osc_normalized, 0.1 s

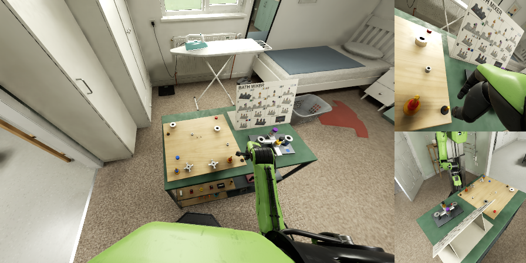R 477 -232 84, 0 0 -100, 96 -26 0, 10, tips 15 29 124, 15 64 125, 6 44 74, -10 40 66. Base. Camera 124 6 734, 60 5 -80, 9 -100 0

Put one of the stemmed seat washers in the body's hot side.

[0.001, 0.001, -0.069, -0.001, 0.006, 0.011, 0.80, 0.000, 0.000, 0.000, 0.000, 0.000, 0.000, 0.000, 0.000, 0.000, 0.000, 0.000, 0.000, 0.000, 0.000, 0.000]
